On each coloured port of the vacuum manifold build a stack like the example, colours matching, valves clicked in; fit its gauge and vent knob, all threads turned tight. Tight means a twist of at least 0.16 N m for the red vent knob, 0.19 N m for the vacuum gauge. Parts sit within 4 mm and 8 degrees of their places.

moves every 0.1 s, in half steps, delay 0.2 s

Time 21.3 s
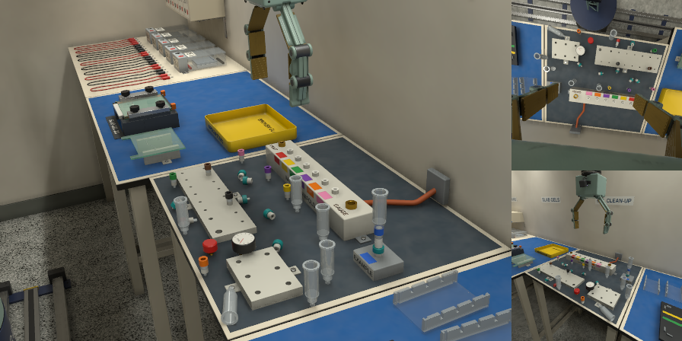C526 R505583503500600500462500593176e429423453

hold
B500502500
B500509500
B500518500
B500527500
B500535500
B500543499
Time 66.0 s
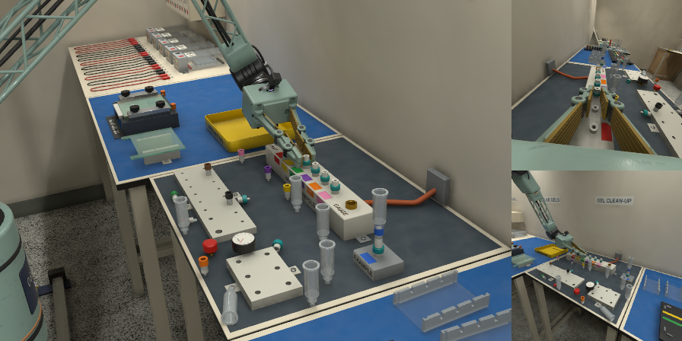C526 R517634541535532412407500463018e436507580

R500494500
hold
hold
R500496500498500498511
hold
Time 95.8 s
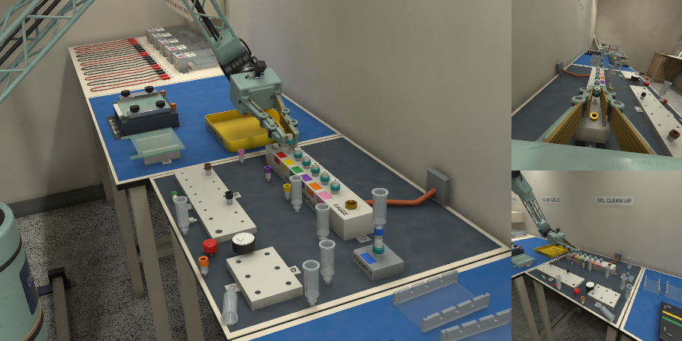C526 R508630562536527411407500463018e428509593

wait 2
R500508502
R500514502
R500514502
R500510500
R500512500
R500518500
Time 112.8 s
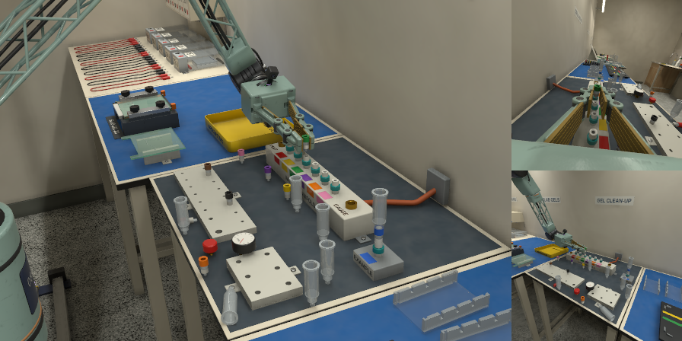C526 R517625541536517408407501463015e436509583

R500510500
R500510500
R500508500
R500508500
R498510500
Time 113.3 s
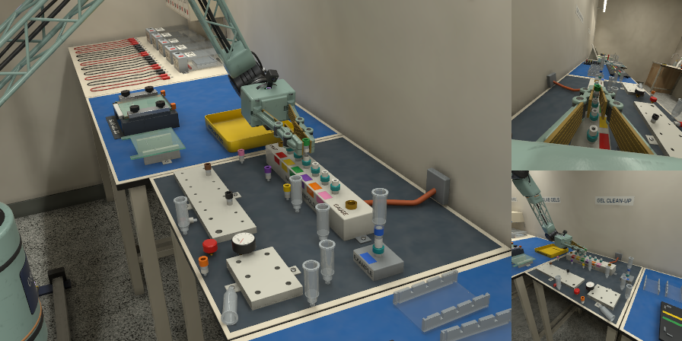C526 R517627541537518409407500462015e437510583

R500510500
R500510500
hold
R500504500
R500504500500500500500
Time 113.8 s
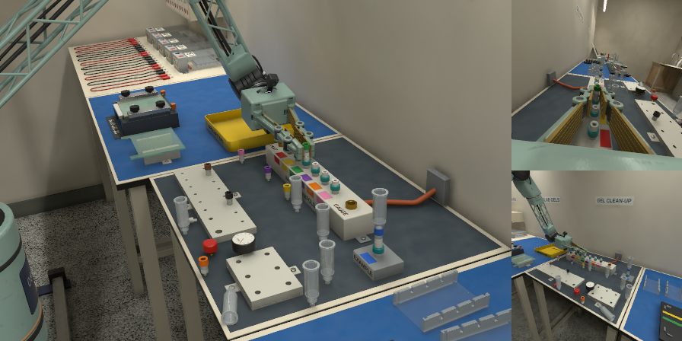C526 R517629541537518409407500462015e438512584

hold
hold
R500500500
hold
hold
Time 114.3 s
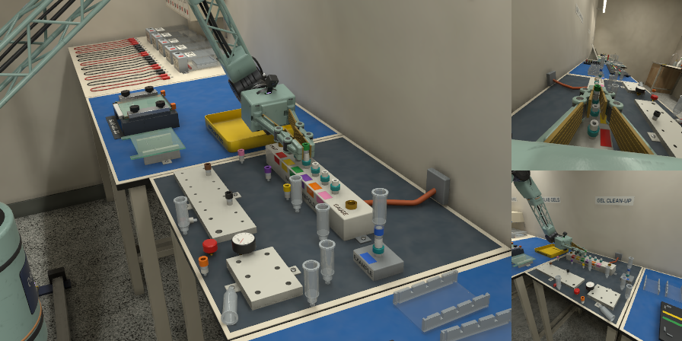C526 R517629541537517409407500462015e438512584

hold
R500500500500500500510
hold
hold
hold
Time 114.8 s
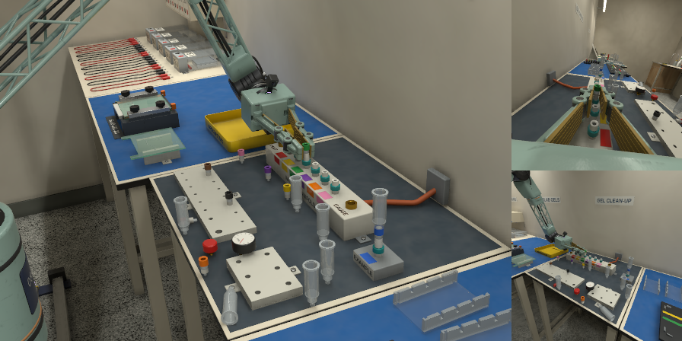C526 R517629541537517409407500462015e438512584

R498496504500500500505
R493486513
R486480521504500496500
R478482524517504488500
R474486519532508479500
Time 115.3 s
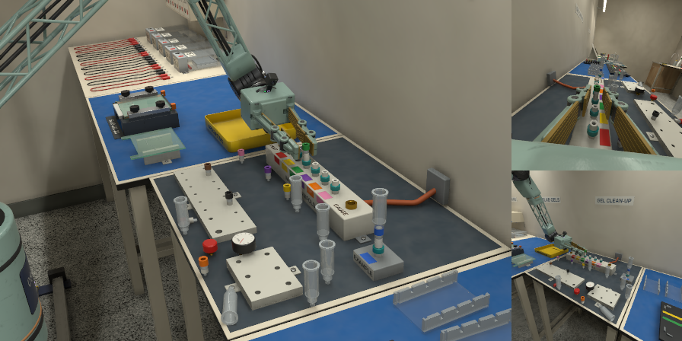C526 R515628543537518409407500462030e435510585

R475494514547514471500
R479500508558520468500
R481502506562526468500
R482500502562530468500
R486502503559534470500
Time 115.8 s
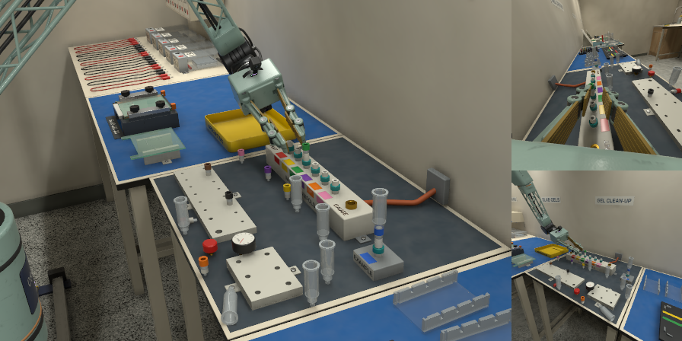C526 R510626547535538414408531476030e426496579

R486502501559536472500
R488502499559540476500
R486502499556544480500
R488504499556546484500
R488504499554548485500
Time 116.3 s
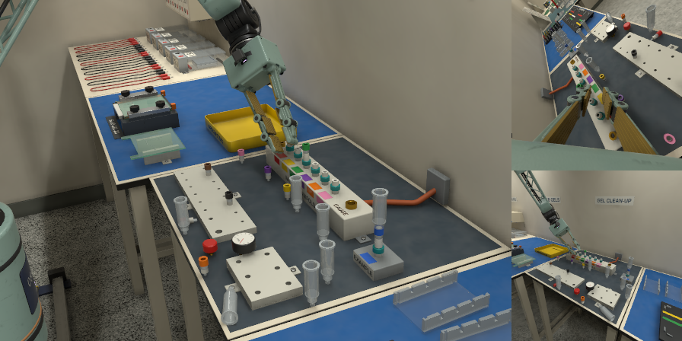C526 R505626548526573436426558536030e415476558

R486504497552552487500
R486510497551554493500
R486508495549556497500
R488510497546556501500
R486512499542552504500
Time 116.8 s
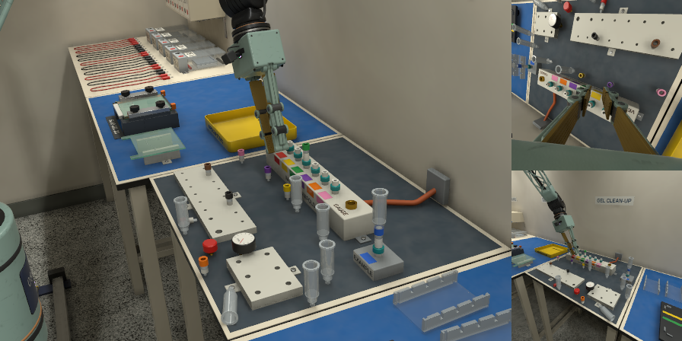C526 R501628547515592463460540582031e411469543

R486512497538548506500
R486512499531542507500
R488516499523532506500
R490520501514518505500
R492520501508506505500
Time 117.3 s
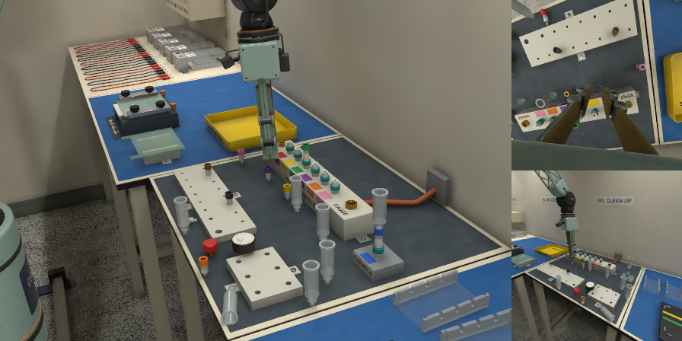C526 R498631547502600495508505600030e412467528

R496512502504502502500
R498504500
R500500500
hold
hold
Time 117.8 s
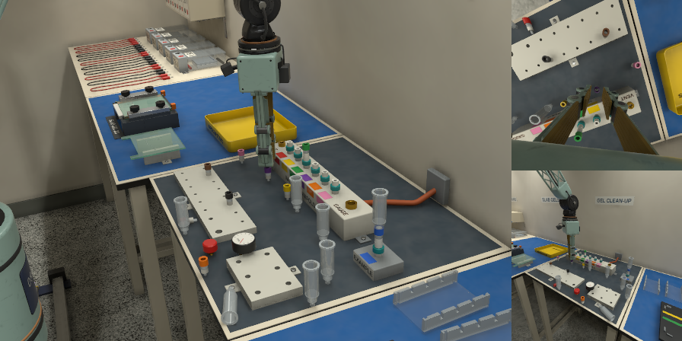C526 R496634547500600500514500599030e414467527

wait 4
R500510500
R498520500
R500526500
R500524500
R500522500
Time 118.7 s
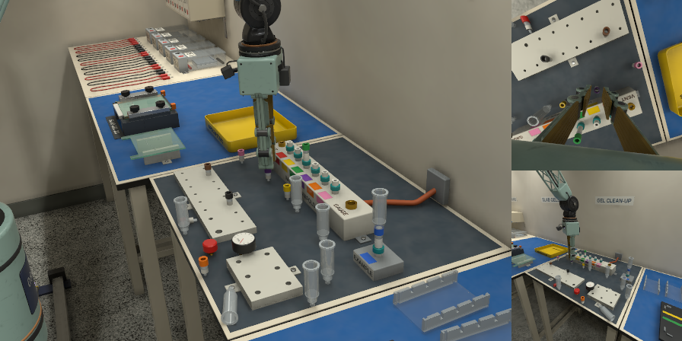C526 R496637547500600500514500599030e416469527

R498516500
R498508500
hold
hold
R500500500498500500482
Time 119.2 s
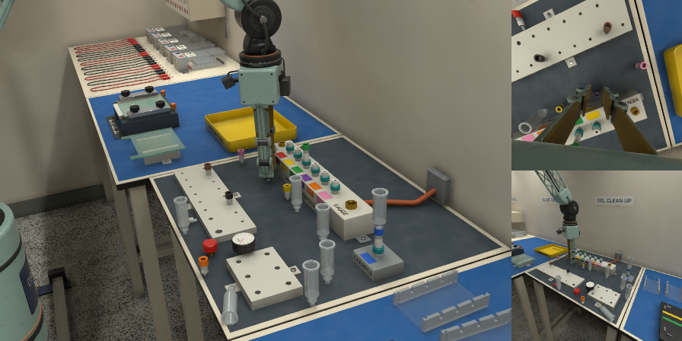C526 R496641547500600500514500599030e418470528

hold
hold
hold
hold
hold
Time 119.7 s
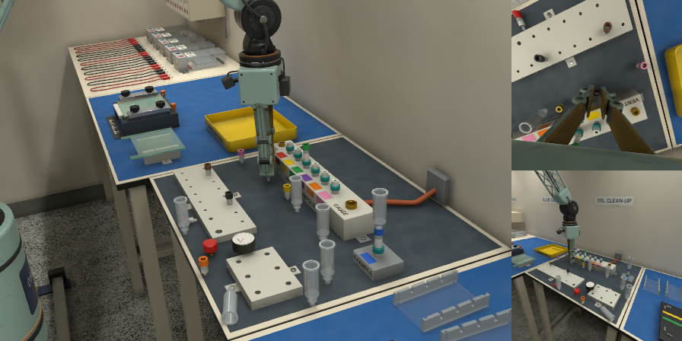C526 R496641547500600499514501599015e418470528

R502482500500500500496
R504462498500502500500
R509440493500516500500
R518428486502532500500
R528414479502550500500
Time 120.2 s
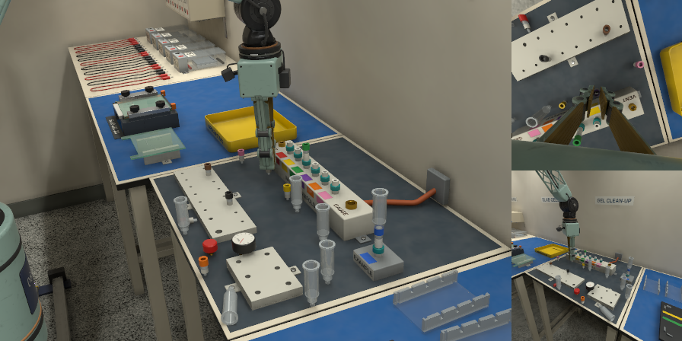C526 R497636547500600499516501599015e416469528

R537414472500564502500
R546426464500572502500
R555444457498572500500
R563474450498568500500
R567500448498562500500
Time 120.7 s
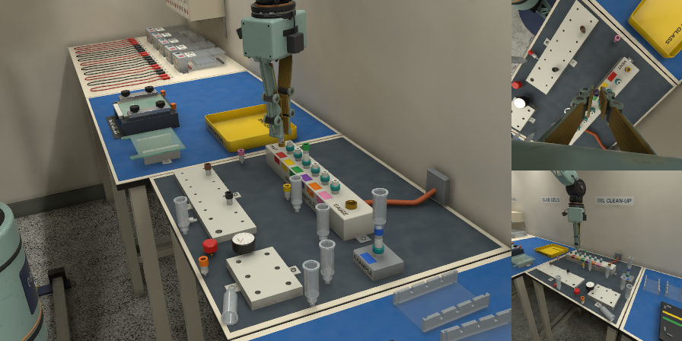C526 R508612538500600500571500571015e410464521

R563520452500548498500
R550528461500534498500
R531530475498518496500
R513530489
R504518498
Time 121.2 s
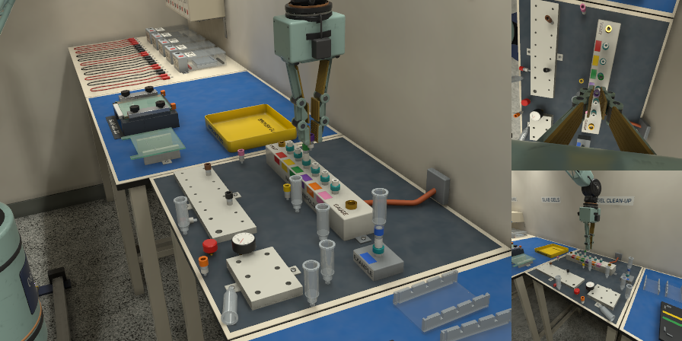C526 R522616527499600501593501538015e422471516

R502510500498502498500
hold
hold
hold
hold
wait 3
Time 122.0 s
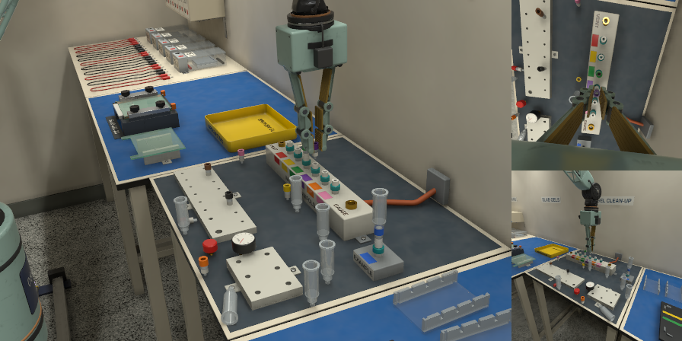C526 R522619526500600500593500537015e422472516

R500502500500498502500
R500506500
R500510500
R500510500
R500508500
R500508500
R500508500
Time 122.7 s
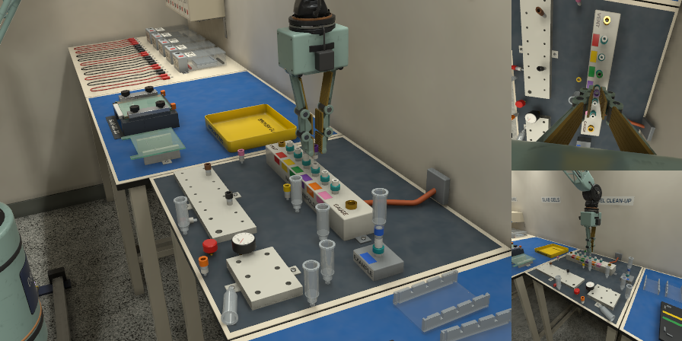C526 R522621526499600500593501538015e424473516

R500510500
R500510500
R500508500
R500506500
hold
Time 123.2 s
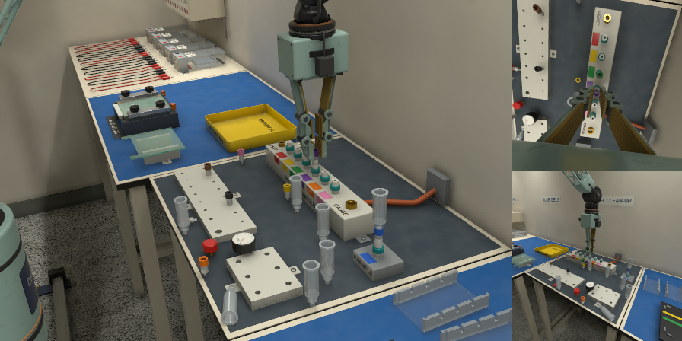C526 R522623526499600500593501538015e425474516

R500502500500500502500
hold
hold
R500502500500500500510
hold
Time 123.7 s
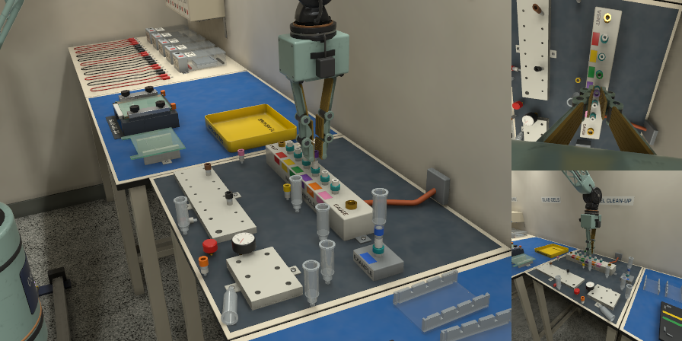C526 R523624526499600500593501538015e425474516

hold
hold
R498490502
R496476504
R484464517500500500505
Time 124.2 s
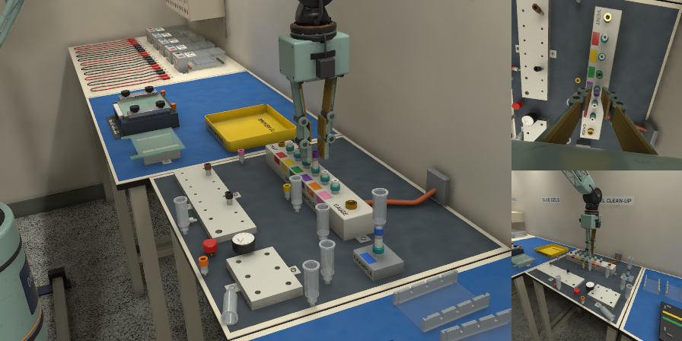C526 R523624526499600500593501538025e426474516

R464464539
R443470563500500500500
R430478579
R421488587500500500500
R417498588
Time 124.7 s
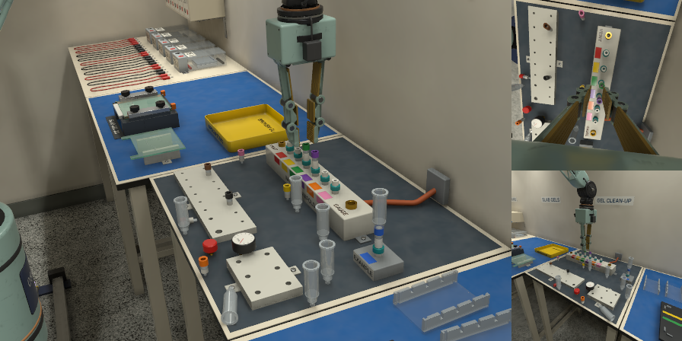C526 R515616534499600500593501538030e417468520

R419510586
R421526585
R428542579504500502500
R435554570
R448558557
